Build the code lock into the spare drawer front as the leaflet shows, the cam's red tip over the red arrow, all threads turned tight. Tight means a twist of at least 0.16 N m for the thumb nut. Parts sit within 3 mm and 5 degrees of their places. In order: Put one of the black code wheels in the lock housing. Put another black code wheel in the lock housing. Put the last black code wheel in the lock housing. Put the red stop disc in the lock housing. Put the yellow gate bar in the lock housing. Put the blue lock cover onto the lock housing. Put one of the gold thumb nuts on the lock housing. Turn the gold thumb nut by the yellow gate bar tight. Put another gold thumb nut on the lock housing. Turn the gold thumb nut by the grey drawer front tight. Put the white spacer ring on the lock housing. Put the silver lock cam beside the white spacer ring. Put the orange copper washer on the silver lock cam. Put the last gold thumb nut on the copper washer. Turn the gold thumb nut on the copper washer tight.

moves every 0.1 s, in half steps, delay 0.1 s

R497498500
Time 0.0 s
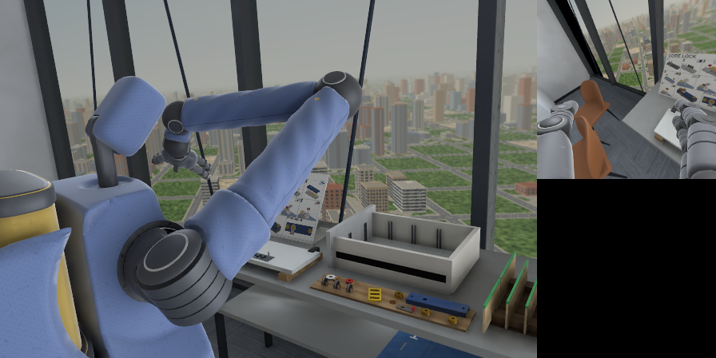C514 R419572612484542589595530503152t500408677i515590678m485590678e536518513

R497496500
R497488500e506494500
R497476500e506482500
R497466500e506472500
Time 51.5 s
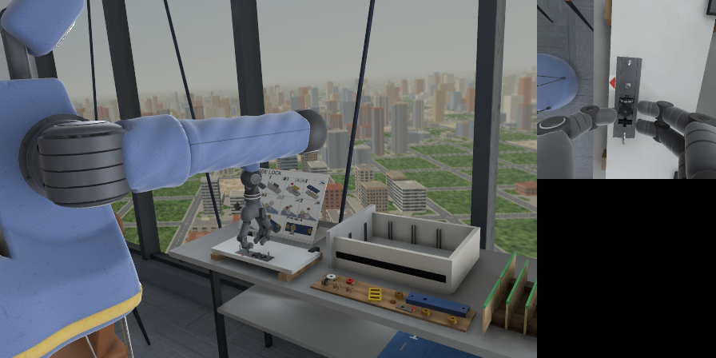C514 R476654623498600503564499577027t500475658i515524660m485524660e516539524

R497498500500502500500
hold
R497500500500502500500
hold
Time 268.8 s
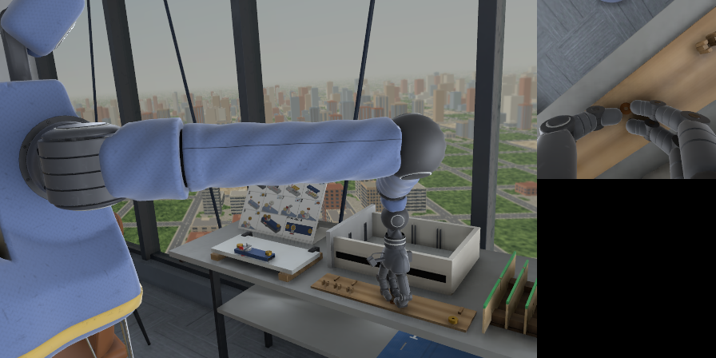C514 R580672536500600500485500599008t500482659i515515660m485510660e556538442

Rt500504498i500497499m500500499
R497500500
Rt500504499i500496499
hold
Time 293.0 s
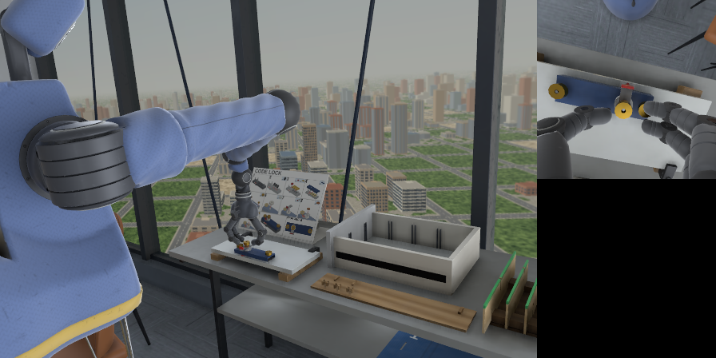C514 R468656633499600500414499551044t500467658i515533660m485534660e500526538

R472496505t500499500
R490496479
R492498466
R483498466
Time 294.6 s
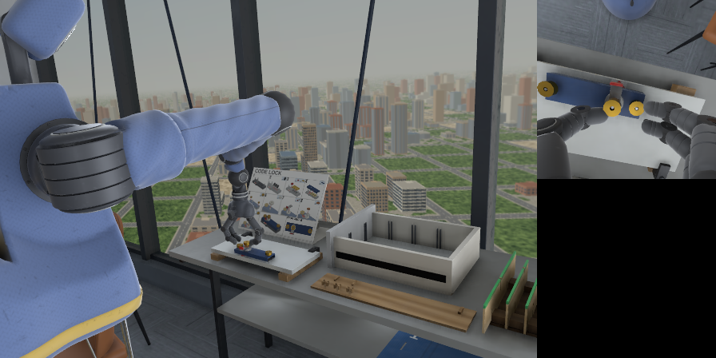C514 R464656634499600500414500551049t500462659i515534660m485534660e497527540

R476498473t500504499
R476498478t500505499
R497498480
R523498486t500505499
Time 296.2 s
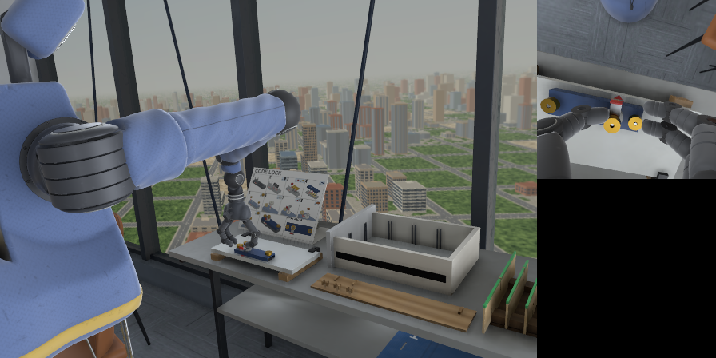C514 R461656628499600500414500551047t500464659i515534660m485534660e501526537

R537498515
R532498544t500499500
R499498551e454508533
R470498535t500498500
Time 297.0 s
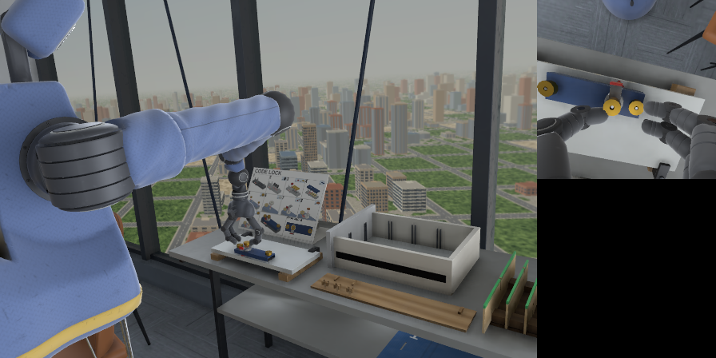C514 R464656634499600500414500551049t500462659i515534660m485534660e497527540

R476498470t500504499
R476498478t500505499
R499498482
R524498488t500504499
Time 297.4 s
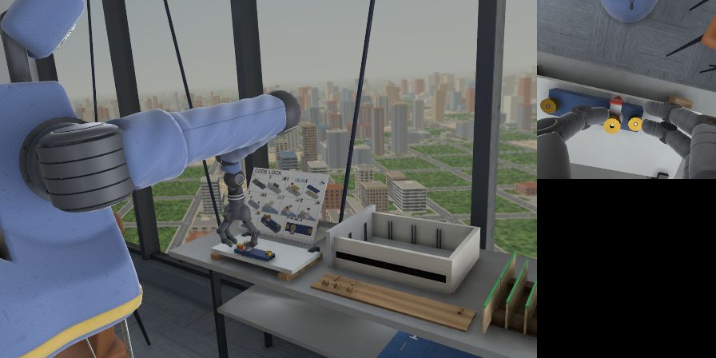C514 R461656628499600500414500551047t500464659i515534660m485534660e501526537

R538498516t500501500
R533498543t500499500e474502519
R518498536e474502519
hold
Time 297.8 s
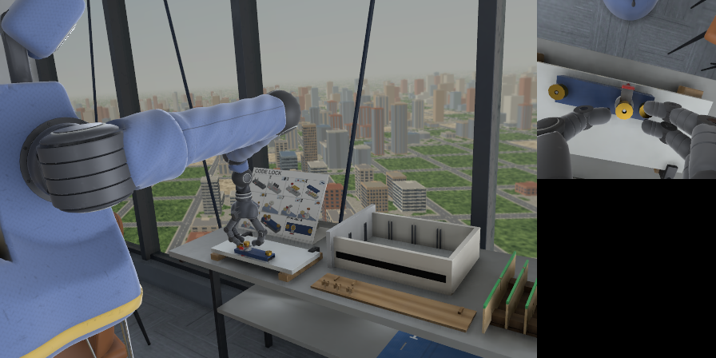C514 R468656633499600500414499551045t500466658i515534660m485534660e500526538

hold
hold
hold
hold
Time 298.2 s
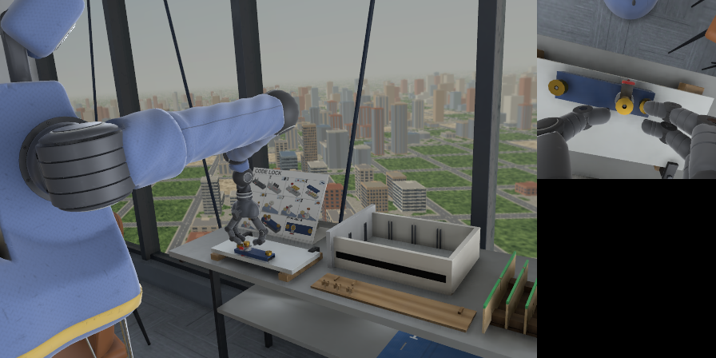C514 R469656633499600500414499551045t500466658i515534660m485534660e500526538

hold
R500500500
hold
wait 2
R476496512
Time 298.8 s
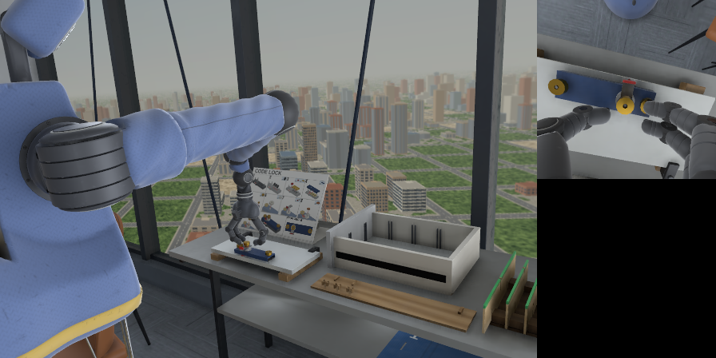C514 R469656633499600500414500551045t500466658i515534660m485534660e500526538

R460494522
R469496505
R490498481
R491498467t500502500
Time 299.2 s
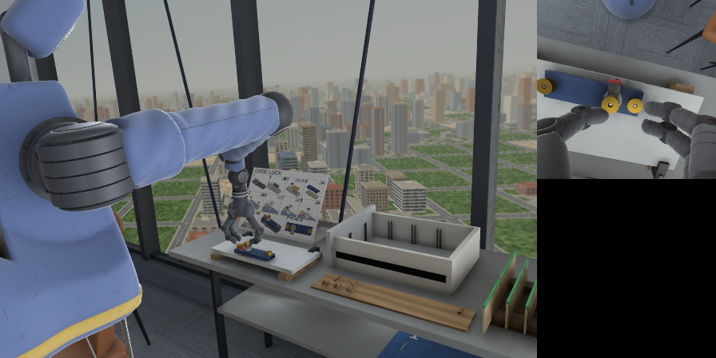C514 R465656635500600500414500551048t500463659i515534660m485534660e497527540

R483498466
R476498473t500504499
R478498480t500505499
R499498482
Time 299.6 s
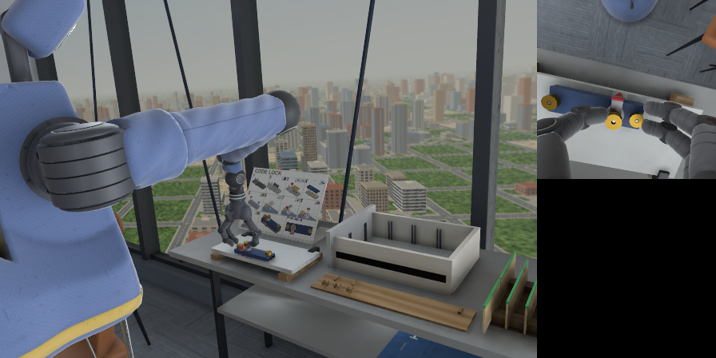C514 R461656629500600500414500551048t500463659i515534660m485534660e501526537

R523498486t500505499
R538498516t500502499
R532498547t500499500e466504525
R498498549e454504533
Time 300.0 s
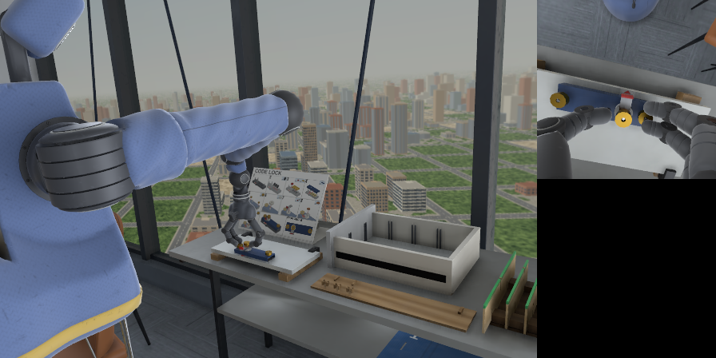C514 R467656630499600500414499551044t500467658i515534660m485534660e503527536

R468498534e459508529
R472498505t500499500e481508512
R490496479e510502493
R492498466e520500486
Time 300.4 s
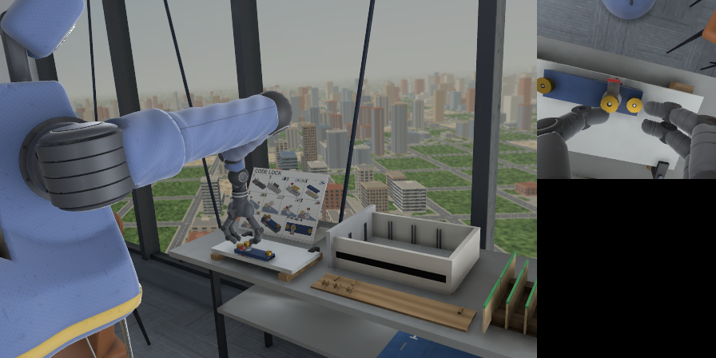C514 R464656636500600499414500551048t500463659i515534660m485534660e496527541

R484498463e520504486
R476498470t500504499
R476496478t500505499
R499498482
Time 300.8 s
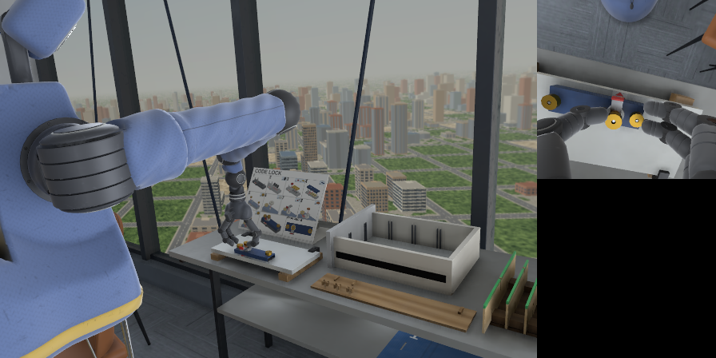C514 R462655629499600500414499551049t500462659i515534660m485534660e500526538

R523500486t500505499
R537500515t500502499
R530498546t500499500
R498498549
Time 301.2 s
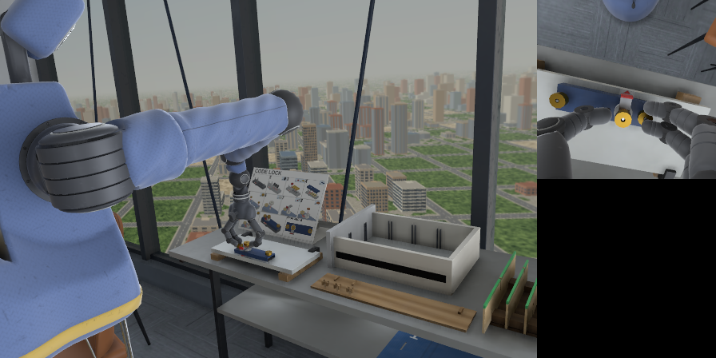C514 R467656630499600500414499551044t500467658i515534660m485534660e502526536

R470498535
R472496505
R490496479
R492498466e520492486
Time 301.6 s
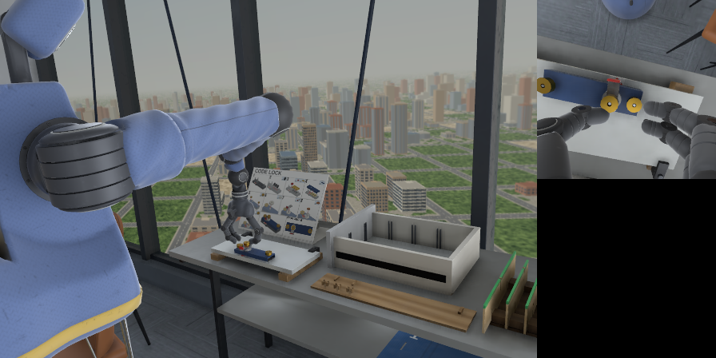C514 R464656636499600499414500551048t500463659i515534660m485534660e496528541

R484498463e519494488
R475496471t500504499
R476498478
R497500480t500505498
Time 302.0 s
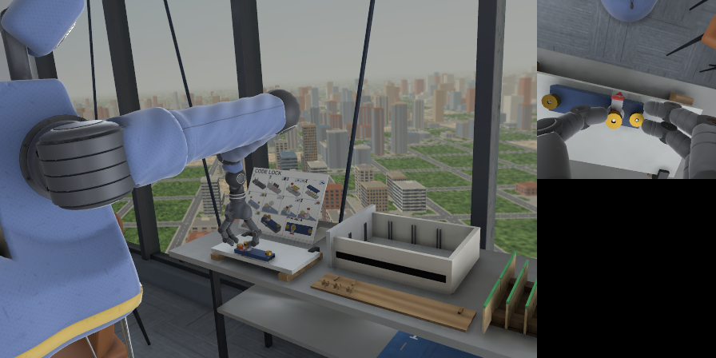C514 R462655629499600500414499551049t500462659i515534660m485534660e500526538

R523498486t500505499
R537498515t500502499
R532498544t500499500
R498498549
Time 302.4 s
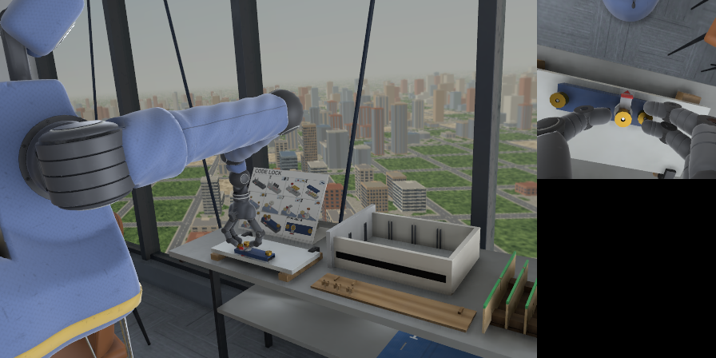C514 R467656630499600500414499551044t500467658i515534660m485534660e502526536

R470498535t500498501
R472498505
R490498479
R491498465
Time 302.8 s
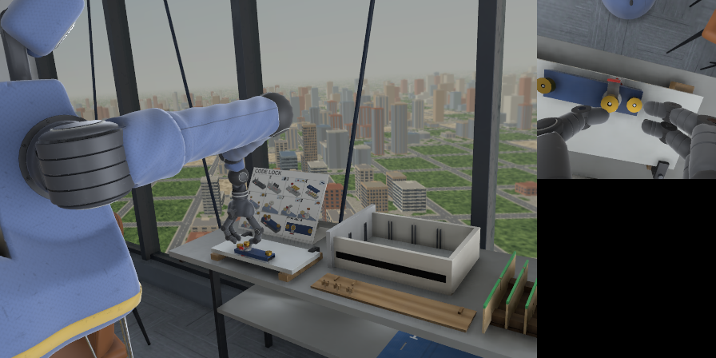C514 R465656635500600500414500551048t500463659i515534660m485534660e497527540

R484498463t500503499e514496489
R475498471
R476498478t500505499
R499496482t500505499
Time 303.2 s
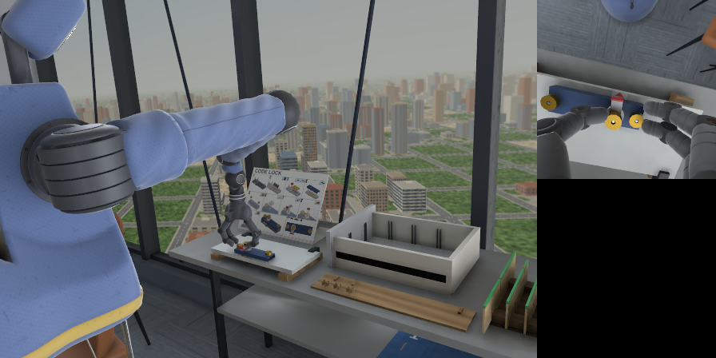C514 R461656629499600500414499551049t500462659i515534660m485534660e500526538

R524498488t500505499
R538498516t500502499
R532498544t500499500
R498498549
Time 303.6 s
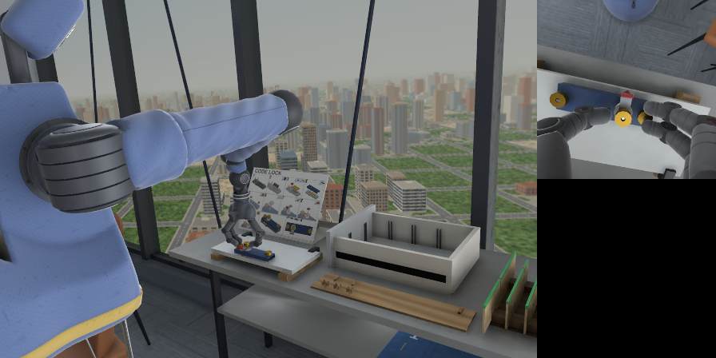C514 R467656630499600500414499551044t500467658i515534660m485534660e502526536

R468498534
R470498504t500499500
R490496479
R492498466e519492488
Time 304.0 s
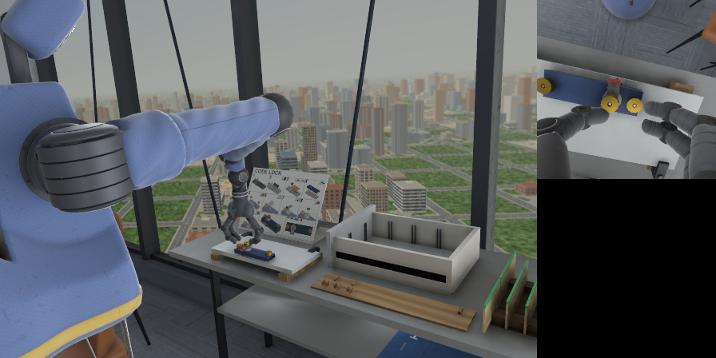C514 R464656636499600499414500551048t500463659i515534660m485534660e496528541

R483498466e513492490
R475496471t500504499e511500492
R475498477t500505499
R499498482
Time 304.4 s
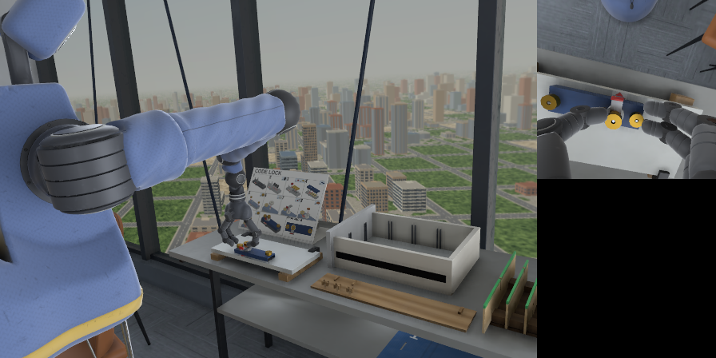C514 R462655629499600500414499551049t500462659i515534660m485534660e500526538

R523500486t500505499
R537498515t500502499
R535498541t500499500
R519498534
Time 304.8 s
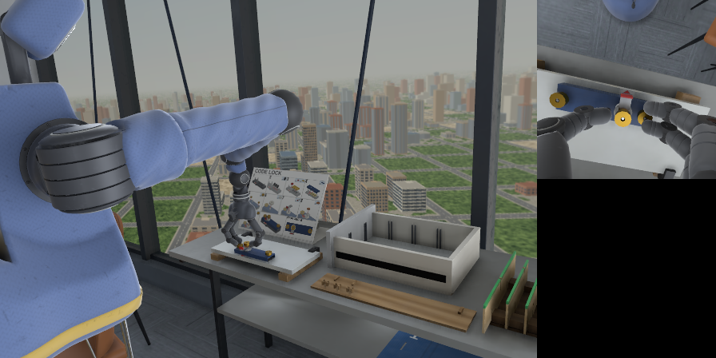C514 R467656630499600500414499551044t500467658i515534660m485534660e502526536

R504498513
hold
hold
hold
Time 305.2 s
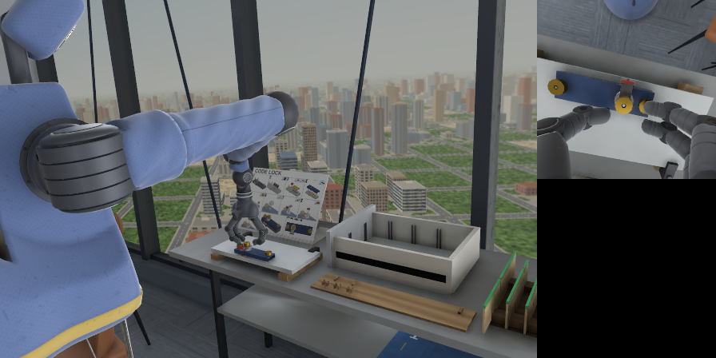C514 R468656633499600500414500551046t500466658i515534660m485534660e500527538

R500498500
R489498508
R470498521
R466498514
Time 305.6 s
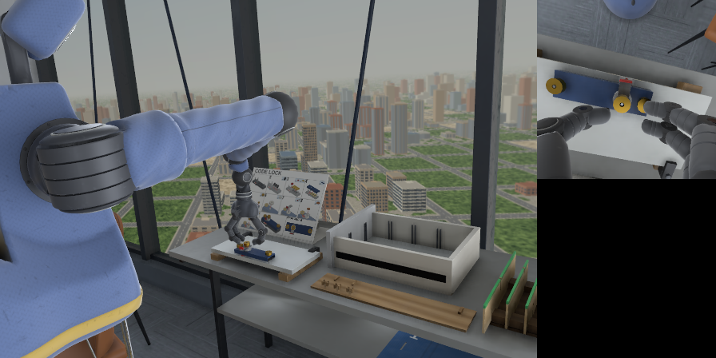C514 R467656635499600500414499551046t500466658i515534660m485534660e499527539

R483498491
R493498473
R491498465e519492488
R479498467e510494493
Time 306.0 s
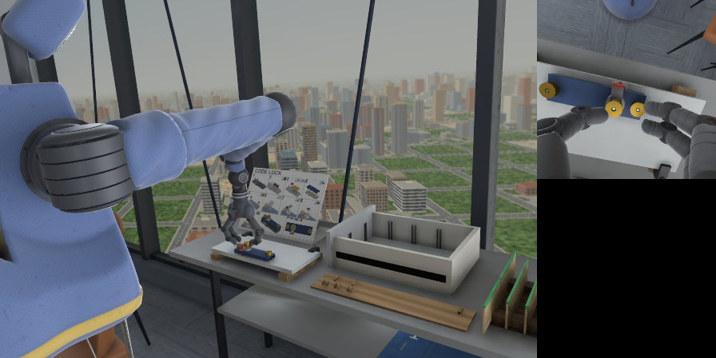C514 R464656632499600500414500551048t500463659i515534660m485534660e499526539

R473496476e509502494
R486500480t500504499
R513498482
R533498499
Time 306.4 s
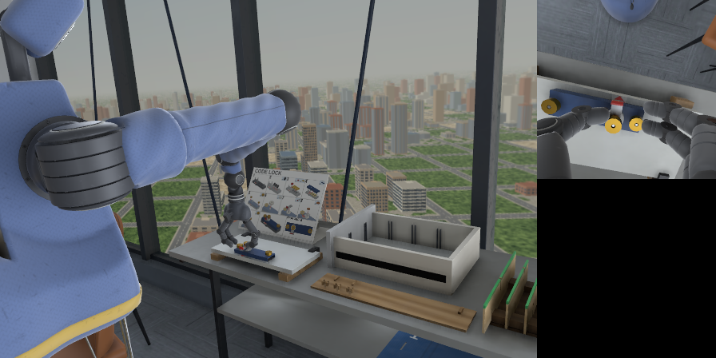C514 R462656628500600500414500551046t500465659i515534660m485534660e501526537

R538498533t500500501
R516498551t500499500
R480498545
R467498518
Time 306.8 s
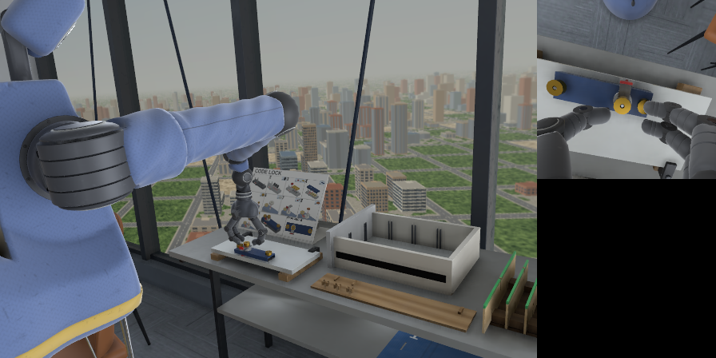C514 R467656635499600499414499551046t500465659i515534660m485534660e499527539

R482498490
R495498472
R489498463
R479498467e511494492
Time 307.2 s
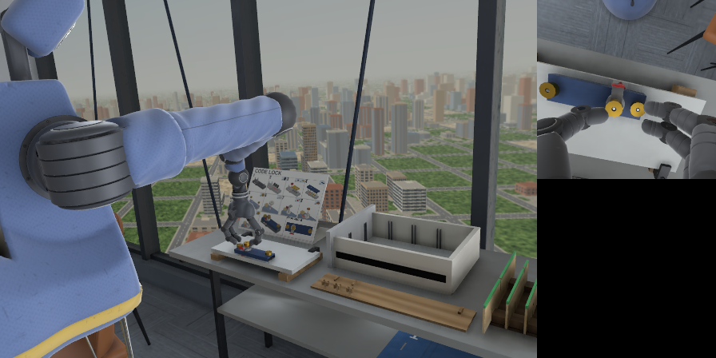C514 R465656633499600500414500551048t500463659i515534660m485534660e498527539

R473498476t500503499e503496497
R488498481
R513498482t500504499
R533496499t500503500
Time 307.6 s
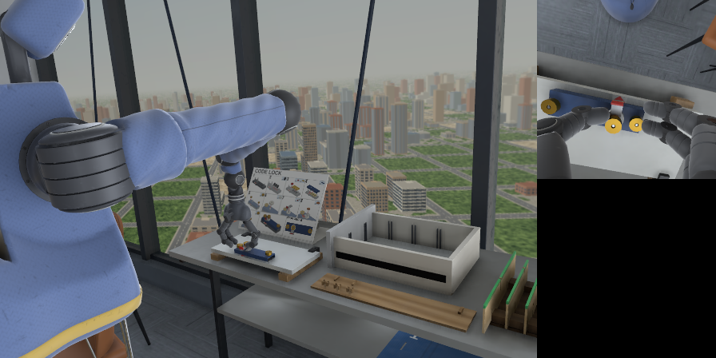C514 R462656628500600500414500551046t500465658i515534660m485534660e501526537

R536498532t500500501
R515498550
R480498545t500499500
R469498522
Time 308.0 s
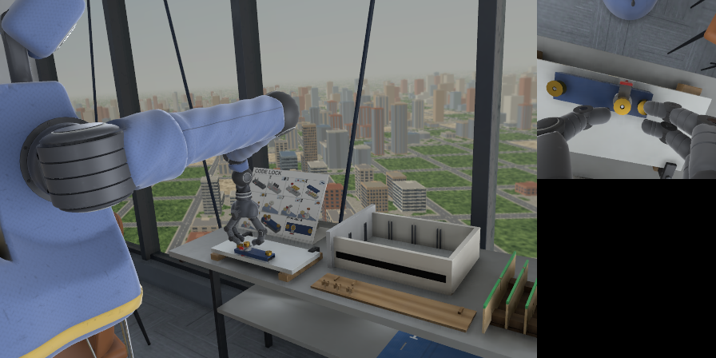C514 R467656635499600499414499552045t500466659i515534660m485534660e499527538

R483498491
R493498470
R489498463
R479496467
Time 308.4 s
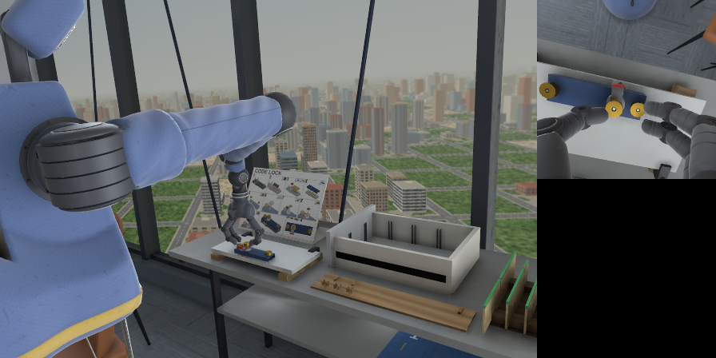C514 R465656633499600500414500551048t500463659i515534660m485534660e498527539

R473496476t500503499e507496496
R488498481
R513500482t500504499
R531502498
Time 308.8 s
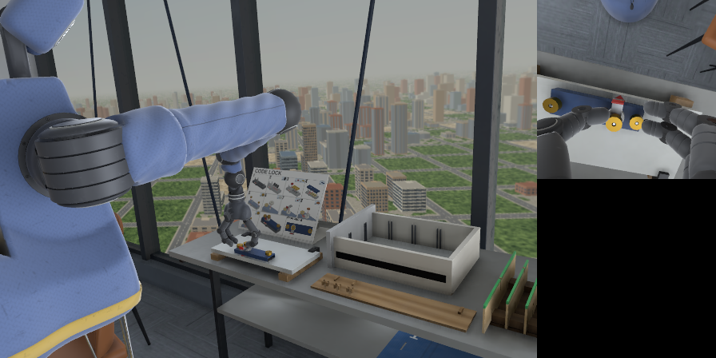C514 R462656628500600500414500551046t500465658i515534660m485534660e501526537

R538496533t500500501
R515498550t500499500
R480498545
R467498521t500499500
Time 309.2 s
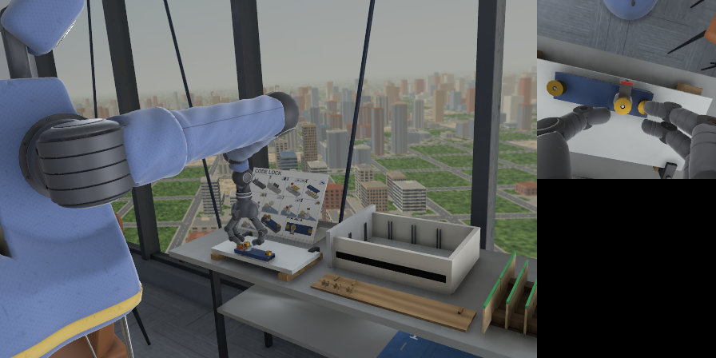C514 R467656635499600499414499551046t500466659i515534660m485534660e499527539

R482496490
R493496470
R489498463
R481498469t500503499e513498490
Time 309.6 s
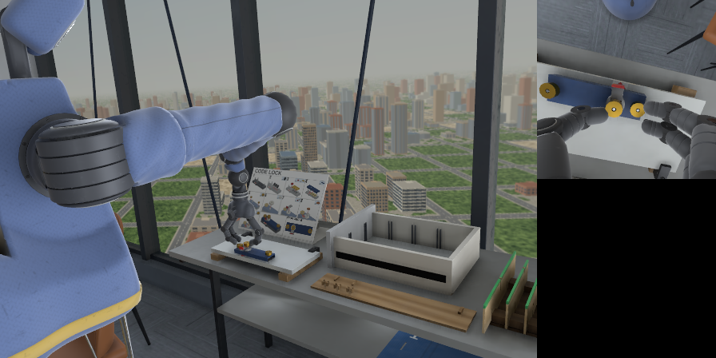C514 R464656633499600500414500551049t500463659i515534660m485534660e498527539

R475498477e503498497
R486498480t500504499
R513496482t500504499
R533498499t500503499
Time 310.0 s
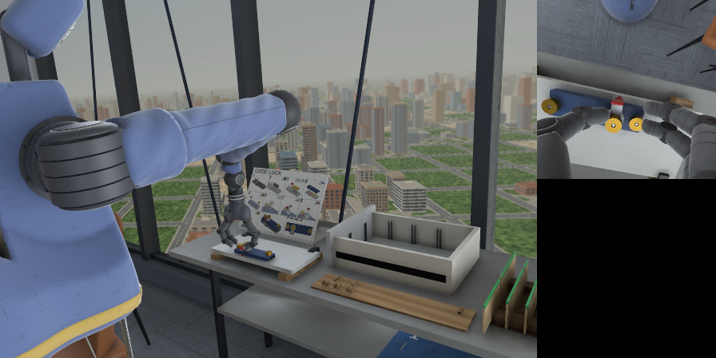C514 R462656628500600500414500551046t500465659i515534660m485534660e501526537

R538498533t500500501
R515498550t500499500
R480498545
R467498521t500499500
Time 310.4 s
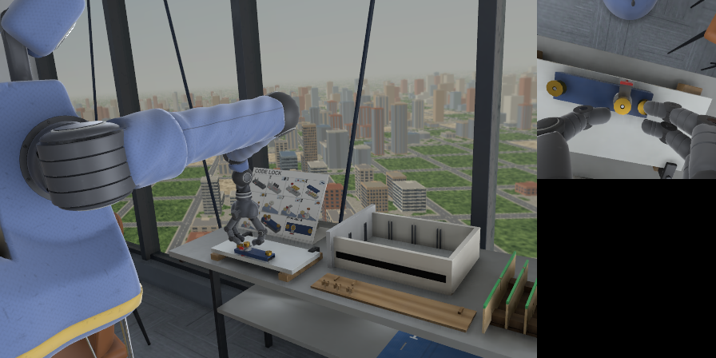C514 R467656635499600499414499551045t500466659i515534660m485534660e499527538

R482496490
R493496470
R489498463e520496486
R481498469t500503499e511498492
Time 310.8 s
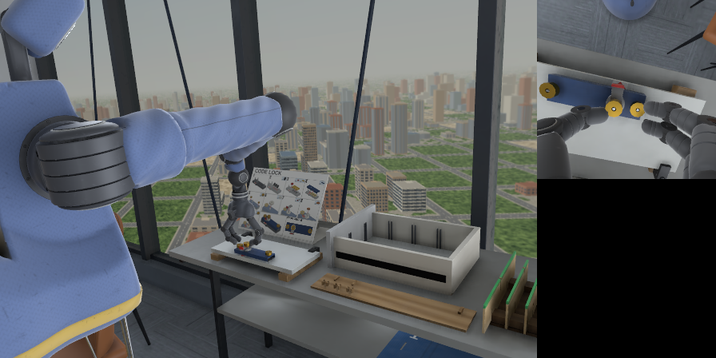C514 R464656633499600500414500551049t500462659i515534660m485534660e498528539

R475498477e507498496
R486498480t500504499e510502493
R512498480
R533500499t500503499
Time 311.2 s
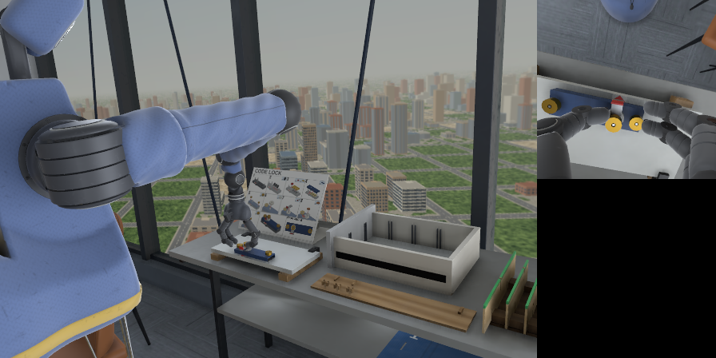C514 R463656627500600500414500551046t500466659i515534660m485534660e503526536

R539496534t500500499
R526498541t500499500
R510498524
hold
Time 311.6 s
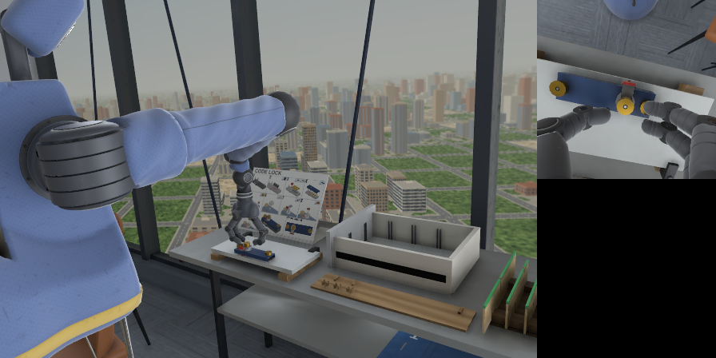C514 R469656633499600499414499551045t500466658i515534660m485534660e500527538

hold
hold
hold
R479498512
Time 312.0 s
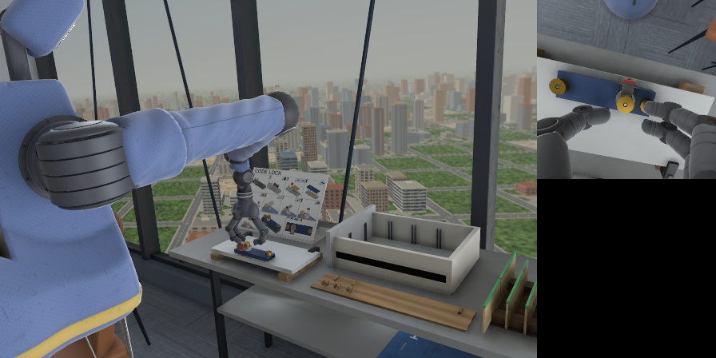C514 R469656633499600500414500551046t500465658i515534660m485534660e500527538

R460498522
R467498504
R489498480
R491498467e519494488
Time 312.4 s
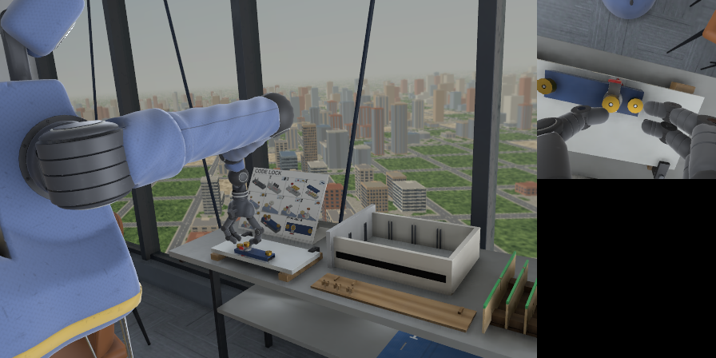C514 R465656635500600500414500551048t500463659i515534660m485534660e497528540

R485498464
R478498471t500504499
R476498478t500505499
R499498482
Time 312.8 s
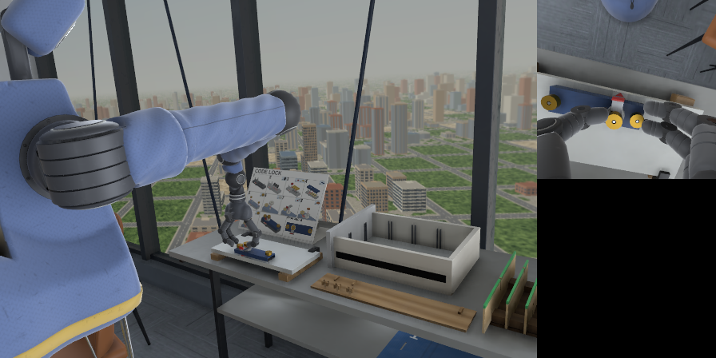C514 R462656629499600500414500551048t500463659i515534660m485534660e500526538

R524498488t500504499
R538498516t500501500
R533498546t500499500
R498498549
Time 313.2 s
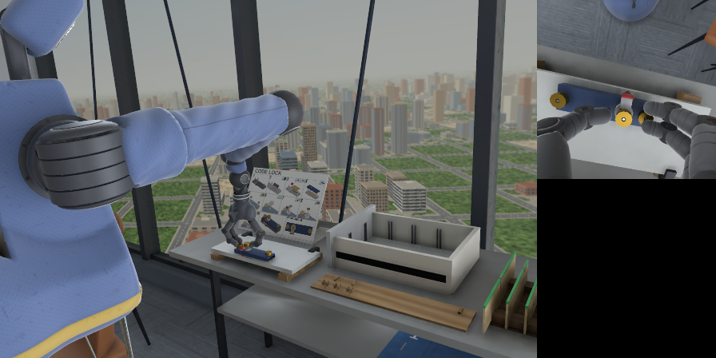C514 R467656630499600500414499551044t500467658i515534660m485534660e503526536

R468498534t500498500
R472498505
R490496479
R492498466e519492488
